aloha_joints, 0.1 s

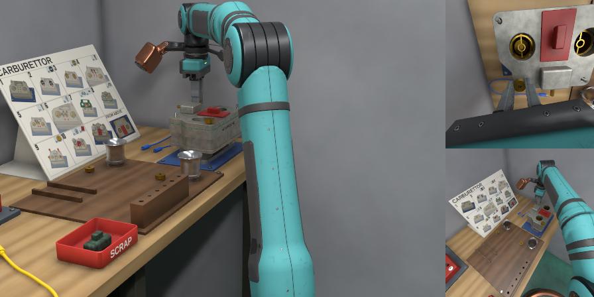R joints 19 16 77 0 86 -61, 782 -250 122, 0 0 -100, -67 75 0, 22. Camera -736 672 539, 80 -53 -30, -55 -83 0
[0.334, 0.283, 1.352, -0.001, 1.503, -1.064, 0.20]

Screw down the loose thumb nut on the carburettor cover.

[0.334, 0.284, 1.350, 0.000, 1.506, -0.479, 0.00]
